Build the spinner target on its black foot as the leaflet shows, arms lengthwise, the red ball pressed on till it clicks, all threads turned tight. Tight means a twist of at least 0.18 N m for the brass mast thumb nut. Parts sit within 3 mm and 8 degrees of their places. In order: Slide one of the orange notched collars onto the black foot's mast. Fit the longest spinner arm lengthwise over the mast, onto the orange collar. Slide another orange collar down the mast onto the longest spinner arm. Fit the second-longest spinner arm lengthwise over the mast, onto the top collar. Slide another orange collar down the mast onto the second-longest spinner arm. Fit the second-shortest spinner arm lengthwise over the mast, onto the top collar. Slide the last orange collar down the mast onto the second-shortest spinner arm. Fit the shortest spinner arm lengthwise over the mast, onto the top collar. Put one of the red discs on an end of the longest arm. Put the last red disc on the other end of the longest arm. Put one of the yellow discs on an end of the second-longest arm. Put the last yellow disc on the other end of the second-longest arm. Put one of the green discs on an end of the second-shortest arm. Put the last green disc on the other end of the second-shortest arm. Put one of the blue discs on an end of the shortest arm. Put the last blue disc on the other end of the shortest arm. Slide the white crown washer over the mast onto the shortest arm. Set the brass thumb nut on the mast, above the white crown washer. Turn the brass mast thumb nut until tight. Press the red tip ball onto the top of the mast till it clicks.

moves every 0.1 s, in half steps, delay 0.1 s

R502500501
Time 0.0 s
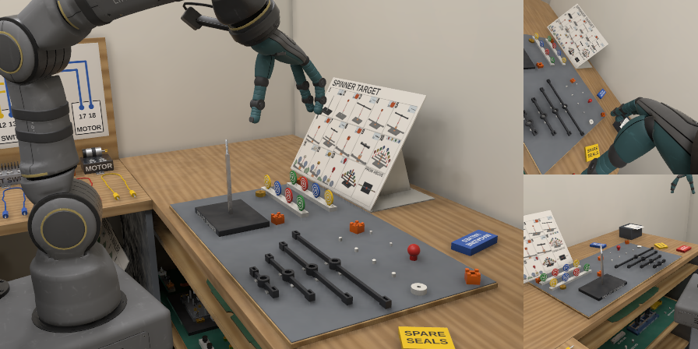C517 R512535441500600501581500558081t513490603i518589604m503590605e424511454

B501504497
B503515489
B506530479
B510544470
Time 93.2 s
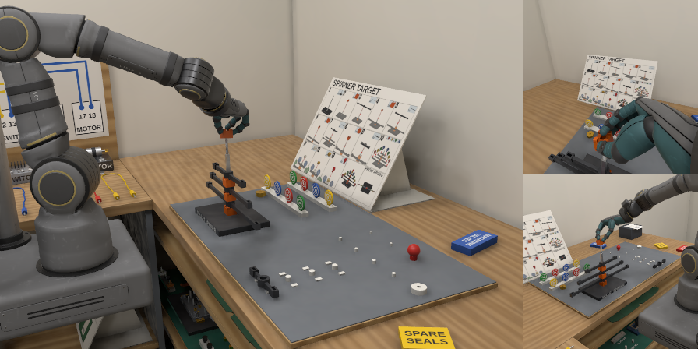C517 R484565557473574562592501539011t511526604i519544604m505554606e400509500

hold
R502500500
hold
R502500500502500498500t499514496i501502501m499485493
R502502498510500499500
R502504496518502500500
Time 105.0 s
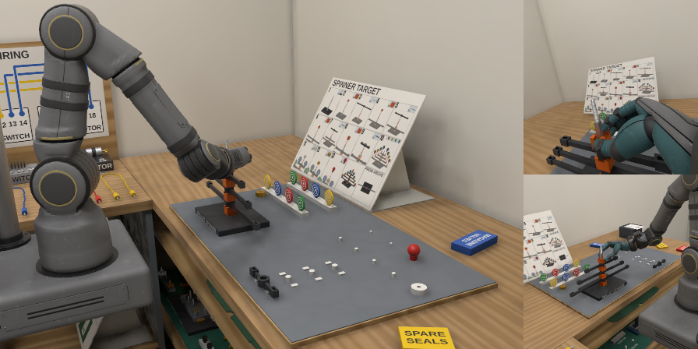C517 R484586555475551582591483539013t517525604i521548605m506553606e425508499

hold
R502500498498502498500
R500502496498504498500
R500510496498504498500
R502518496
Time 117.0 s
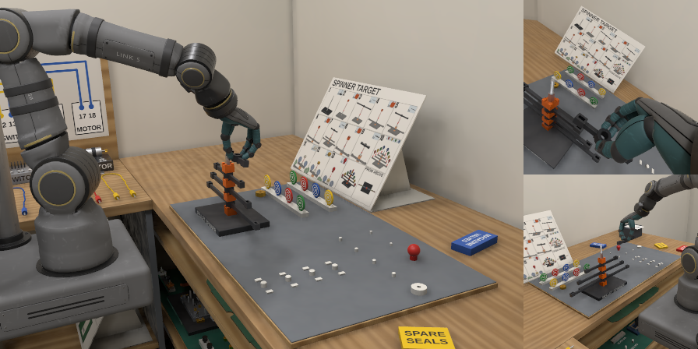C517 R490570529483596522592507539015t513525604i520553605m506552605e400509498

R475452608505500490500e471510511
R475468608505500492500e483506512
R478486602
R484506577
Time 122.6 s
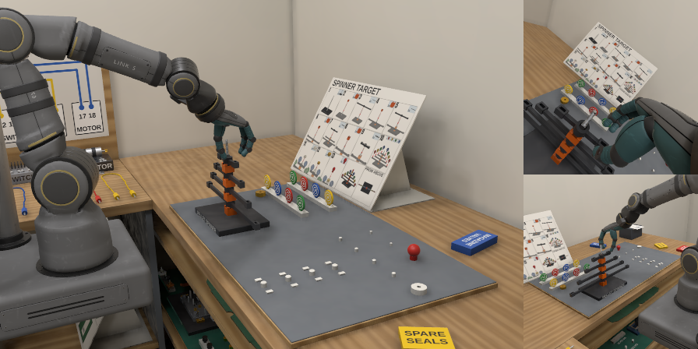C517 R488576549497598519589494545031t513518604i520561605m506562605e397509498

R573518579488480497500
R578538590490482497500
R577548594492488495500
R577552596492498495500
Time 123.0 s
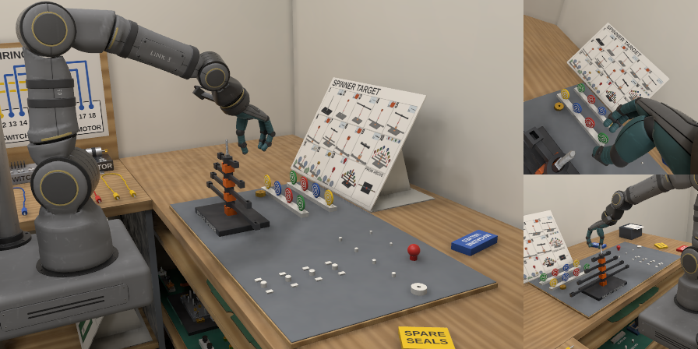C517 R500578560496599512584497554031t513518604i520561605m506562605e416508502

R575554596492510495500
R575554596492520497500
R575554596492526497500
R575552594492524495500
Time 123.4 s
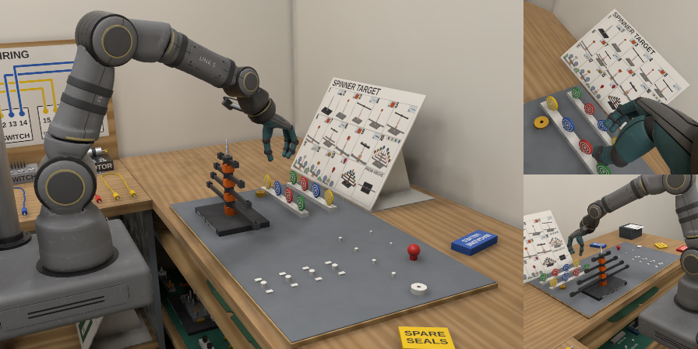C517 R514588577497600506586499552031t513518604i520561605m506562605e439513510

R572552589492518495500
R559548572494512495500
R541544550
R521532528
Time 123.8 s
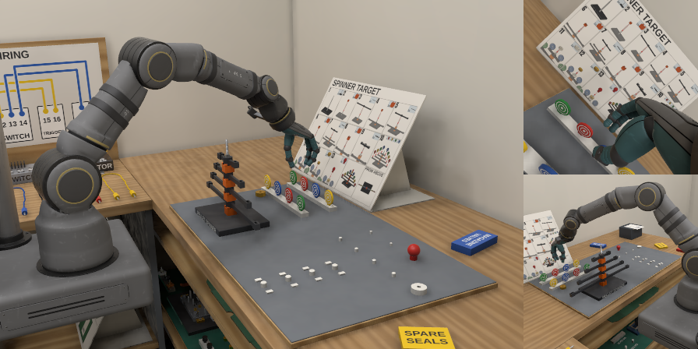C517 R527597593499600501591501541031t513518604i520561605m506562605e451527526

R509518513500500498500
hold
hold
hold
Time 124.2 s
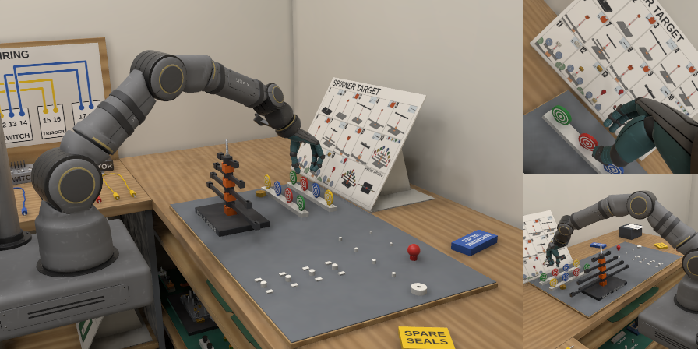C517 R529601597500600500592500540031t513518604i520561605m506562605e454532530

hold
hold
R500498498
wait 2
R496514500t500505500i500495500m500495500
R492530501
R492540503t500505500i500495500m500495500
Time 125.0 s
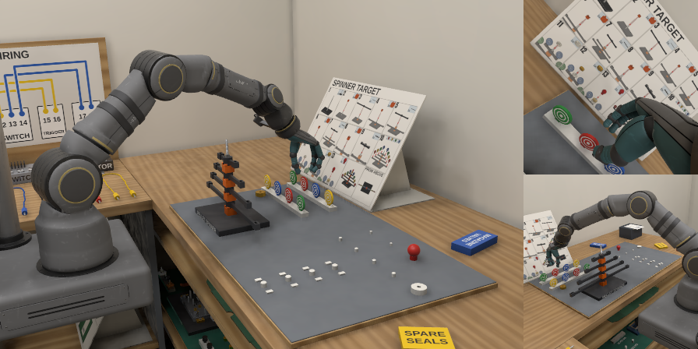C517 R529603597500600500592500540027t513520604i520559605m506559605e454532530

R493538505t500504500i500495500m500495500
R498524504t500504500m500496500
R500510500t500504499i500498499m500498499
Rt500501500i500499500m500499500
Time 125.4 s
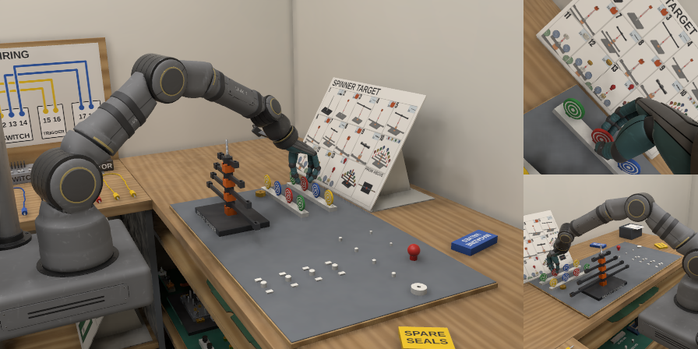C517 R528609598500600500592500540016t513525604i520553605m506554605e454533532

R500500498t500503499i500498499m500498499
Rt501508498i500495499m499495499
Rt500503500i500497500m500497500
Ri500498501m500497501
Rt499500502i500498501m500497501
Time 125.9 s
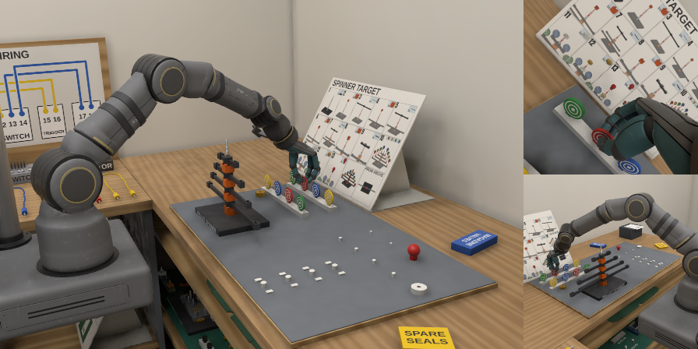C517 R528609597500600500592500540006t514531603i520549604m505550604e454533532

Rt499502501i500496500m500496500
Rt500504500i500495500m500495500
Rt500506500i500495500m500495500
R500496498t500503500i500496500m500497500
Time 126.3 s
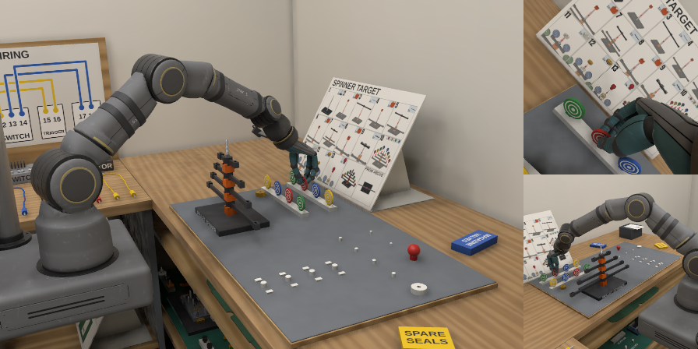C517 R528609597500600500592500540003t513531605i520546605m505546605e454533532

R500480498t500506497i499498498m500498498
R498460498t501512495i499496497m499496497
R492440497t502515494i498495497m499495496
R478434496t502513495
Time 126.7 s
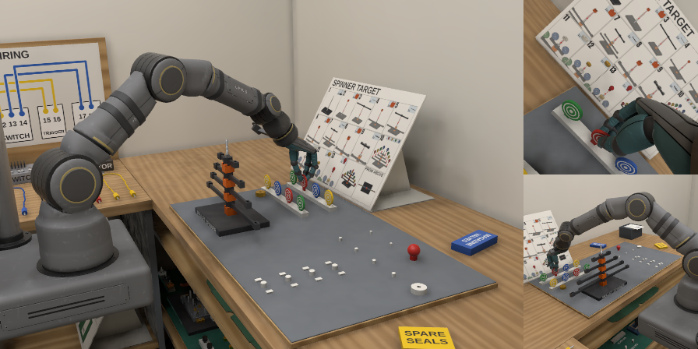C517 R528606597500600500592500540000t513532604i520545605m505545605e453532531

R444444497m500494497
R408458495i499493498
R382470492t501512496
R372478489498502502500
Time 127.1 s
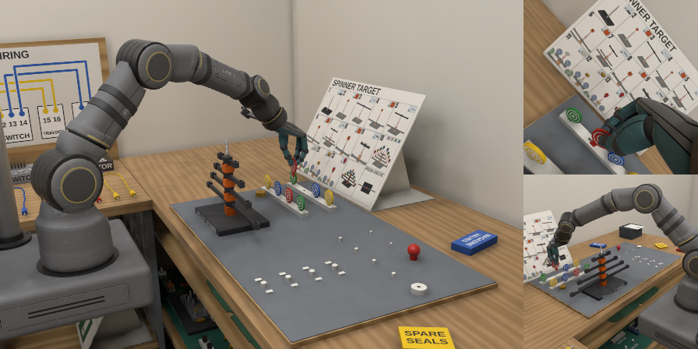C517 R519596597500600500592500540000t513534604i519546605m505545605e446524528

R370482491
R370484491
R370484491500502502500
R370486489
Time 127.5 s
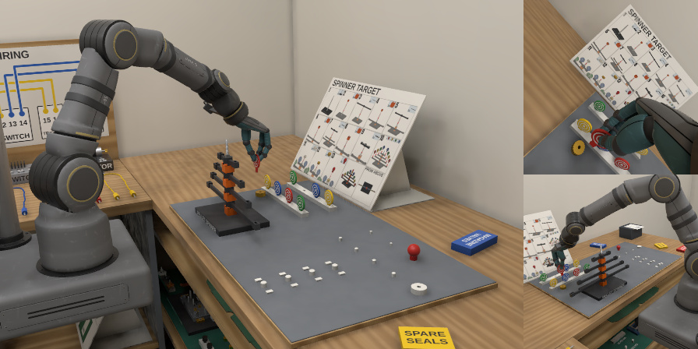C517 R496592596500600500592500539000t513533604i520545605m506545605e432515522

R376492490498502502500
R388502491
R426520495498502502500
R466534499
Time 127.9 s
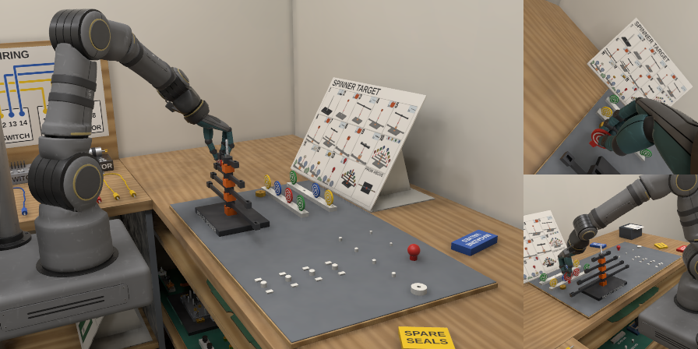C517 R473591594500600499592500538000t513533604i520545605m506545605e422510516

R494530499
R502516498500500502500
R502502498
hold
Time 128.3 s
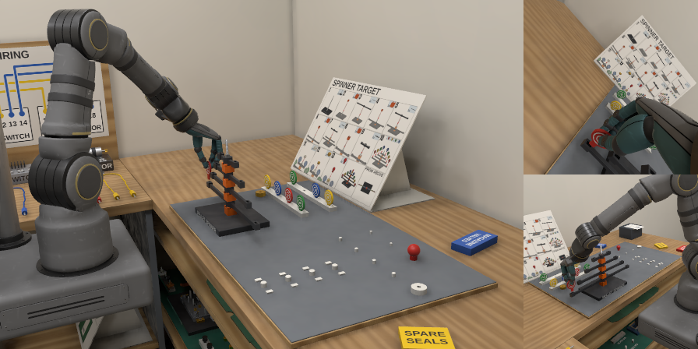C517 R468595594499600499593501538000t513533604i520545605m506545605e422511517

hold
hold
R500502498504500496500
R498506498509500491500
R498510498
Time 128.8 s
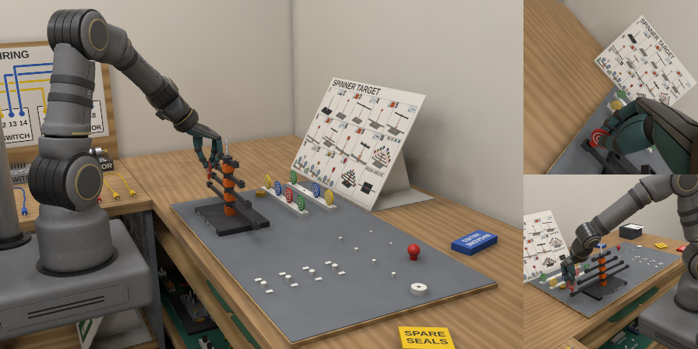C517 R468595594499600500593501538000t513533604i520545605m506545605e422511517

R498510498
R500512498
R500512498
R500510498500498500500
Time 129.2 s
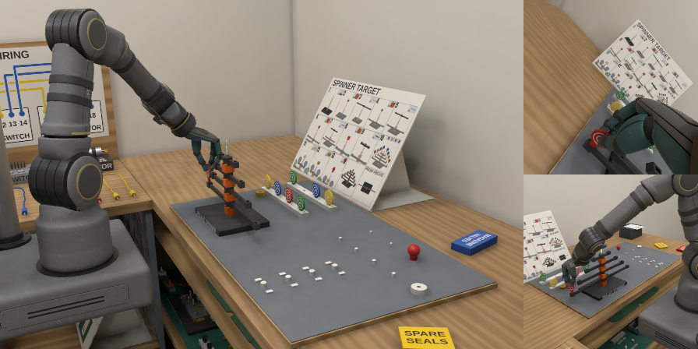C517 R468597594503600503593496538000t513533604i520545605m506545605e421510516

R500508498
R500506498
R500506498500498500500
R500504498
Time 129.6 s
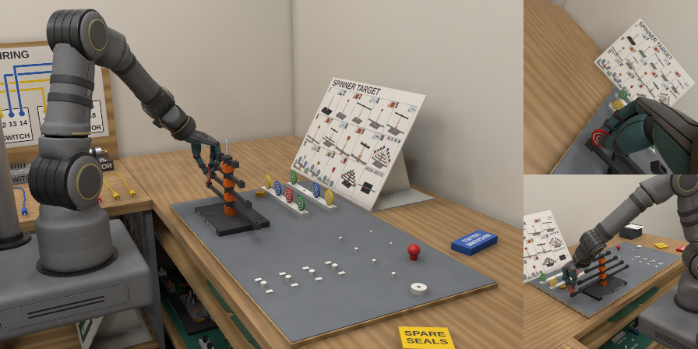C517 R468599593503600503592496538000t513533604i520545605m506545605e422511517

hold
hold
hold
Rt501506498i499497499m500497499
Rt500501500i500499500m500499500
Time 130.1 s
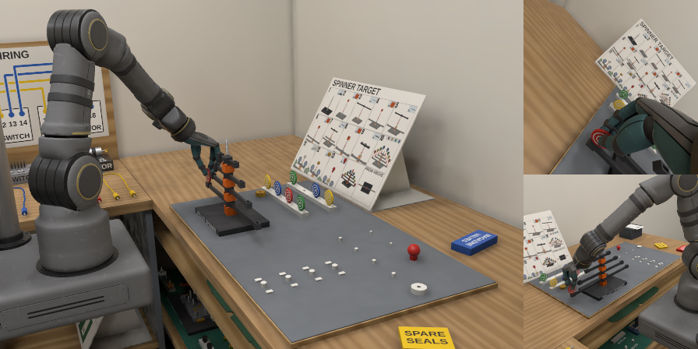C517 R468600593503600503592496539000t513533604i520545605m506545605e422511517

Rt500499500i500501500m500501500
Rt500498500i500502500m500502500
Rt500498500i500503500m500502500
Rt500498500i500503500m500503500
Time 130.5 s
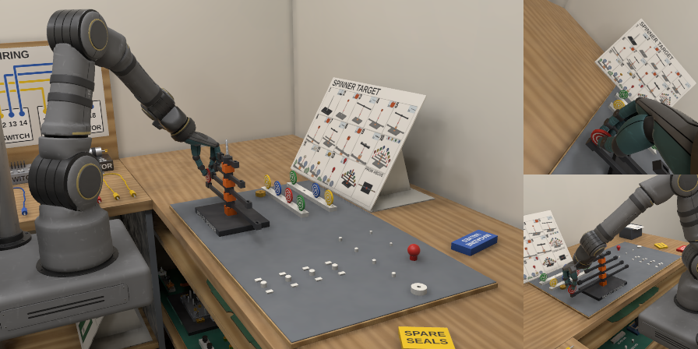C517 R468600593503600503592496539003t513531605i520547606m506547605e422511517

Rt500496500i500506500m500505500
Rt500496500
Ri500503500
hold
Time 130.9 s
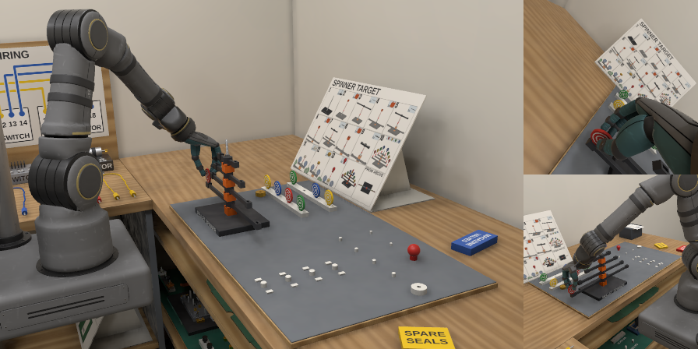C517 R468600593503600503592496539012t512527605i520552606m506552605e422511517

hold
hold
R502488500
R502470500
R513452493502500500500
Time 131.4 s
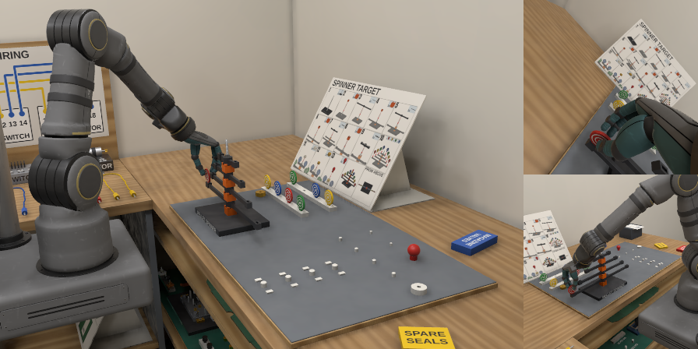C517 R468599593503600503592496539014t512526605i520553606m506552605e422511517

R534440485504500502500
R565448474506500505500
R596472463507500507500
R615500457509498507500
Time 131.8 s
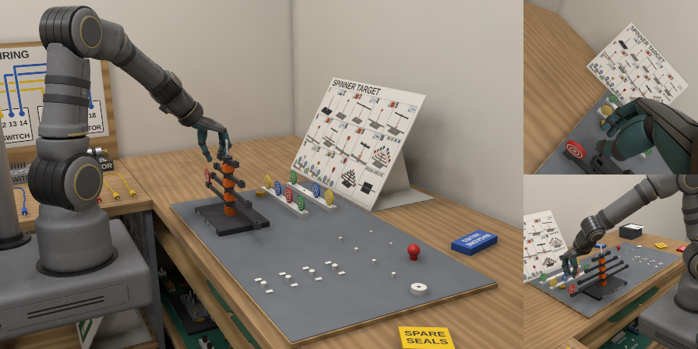C517 R475589591501600505592497539014t512526605i520553606m506552605e421509512

R623516454511498507500
R621526452511498507500
R621530452511500507500
R619532453511500507500
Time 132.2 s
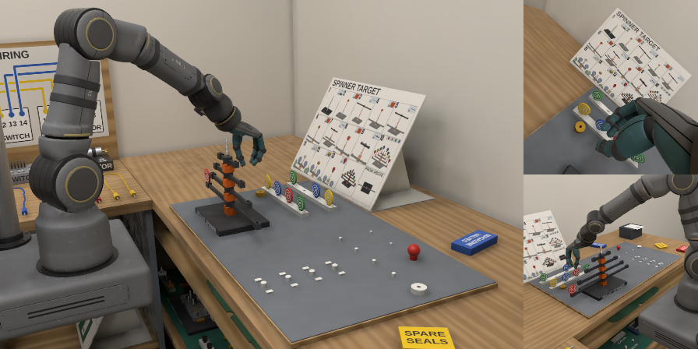C517 R496592583496599512592499540014t512526605i520553606m506552605e427510513

R615532455512500505500
R596532461510500505500
R567532472
R536526485504498500500
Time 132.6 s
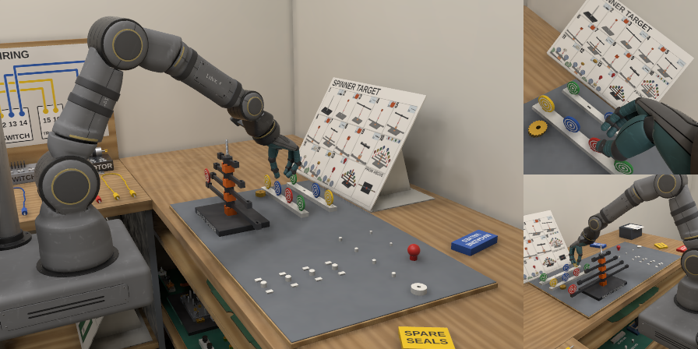C517 R516599575492598518592500540014t512526605i520553606m506552605e440515513

R515514493
hold
hold
hold
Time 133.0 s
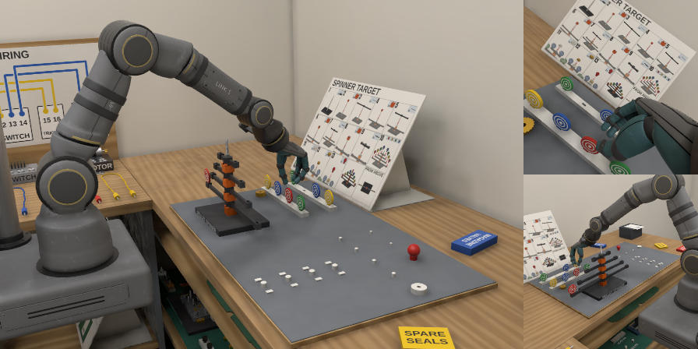C517 R519601574492598519592500540014t512526605i520553606m506552605e445517512

hold
R496516502
R494532503
R493542505
R496538504
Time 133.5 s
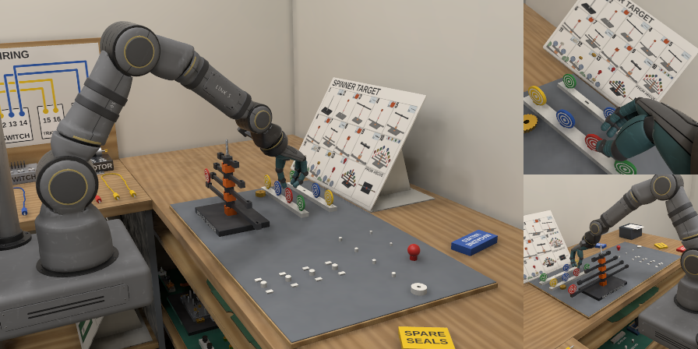C517 R518605575492598519592500540014t512526605i520553606m506552605e446517512

R498524502
hold
hold
R500498500
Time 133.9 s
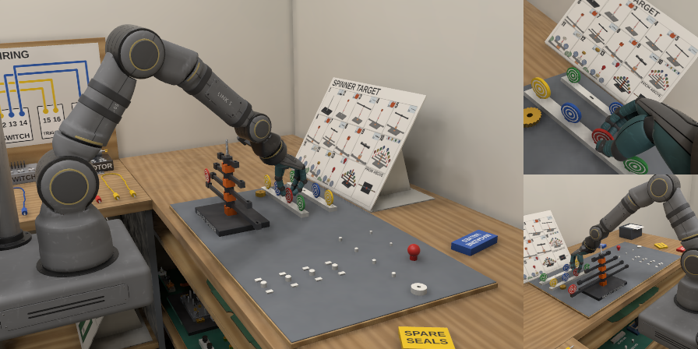C517 R517609575492598519592500540014t512526605i520553606m506552605e447519514

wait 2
Rt500504500i500496500m500497500
Rt500506500i500494500m500495500
Rt500506500i500493500m500495500
Rt500506500i500493500m499494500
Rt500505500i500494500m499494500
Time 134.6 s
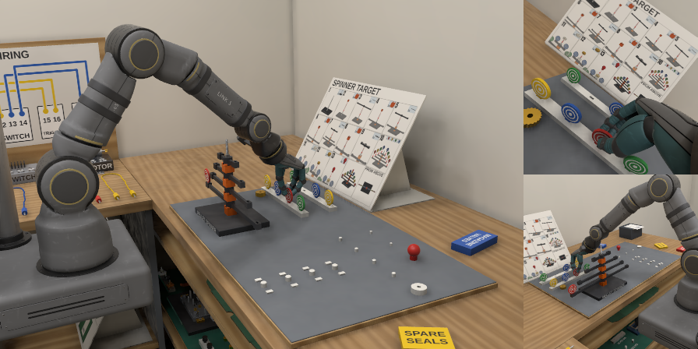C517 R517609575492598519592500540004t512531605i520548606m506548605e447519514

Rt500502499i499496499m500498499
Rt501507497i499496498m500498498
Rt502513495i498494497m500496497
R500498498t502516494i498493497m499494497
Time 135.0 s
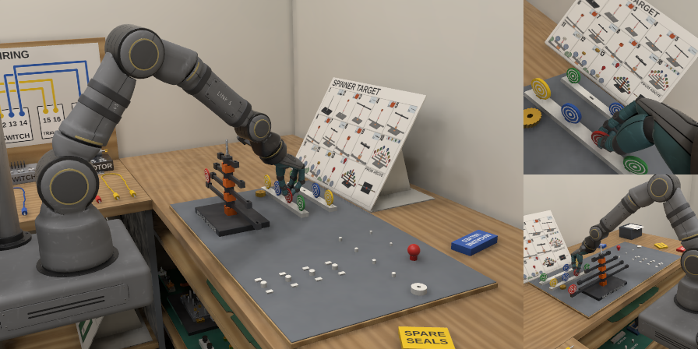C517 R517609575492598519592500540001t512532605i520544606m506546605e447519514

R500482498
R500464498
R500446496t502514495
R497438488
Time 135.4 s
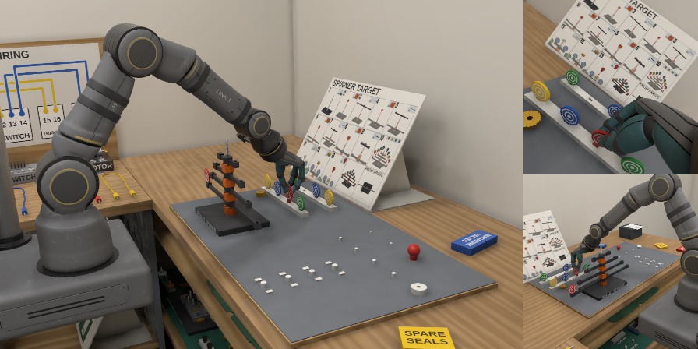C517 R517606575492598519592499540000t512533604i520544606m505546605e446518513

R489436465500500502500
R480438438
R472444415
R466450400
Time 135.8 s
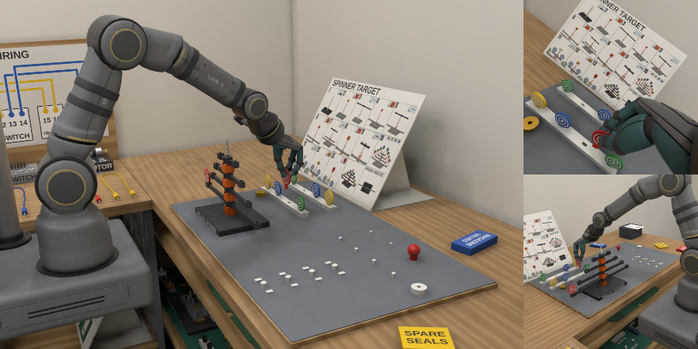C517 R515595570492598519592500540000t512534604i520545606m505546605e440513508

R464454394498500502500
R464456392
R464462392498502502500
R463470390
